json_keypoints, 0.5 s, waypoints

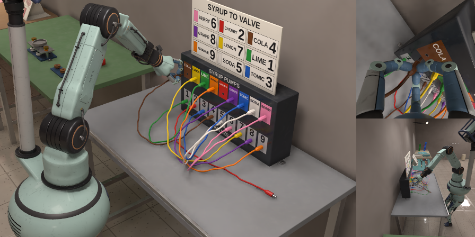R 621 239 209, 73 5 -68, 31 -92 26, 12, tips 0 -17 132, 10 5 132, -12 8 133. Base. Camera -477 -1204 1101, 52 68 -52, 79 -61 0
{"arm": {"points": [534.2, 232.6, 290.8, 616.5, 253.4, 204.5, 626.4, 223.9, 212.9], "thumb": [0.0, -16.5, 132.4], "index": [9.6, 5.2, 132.1], "middle": [-12.4, 8.2, 132.9]}, "base": [0.0, 0.0, 0.000]}

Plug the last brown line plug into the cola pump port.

{"arm": {"points": [539.8, 233.2, 291.0, 624.1, 248.5, 206.4, 630.3, 230.2, 211.6], "thumb": [0.0, -8.4, 126.4], "index": [8.7, 5.2, 132.1], "middle": [-4.8, -2.8, 124.2]}, "base": [0.3, -0.3, 0.000]}
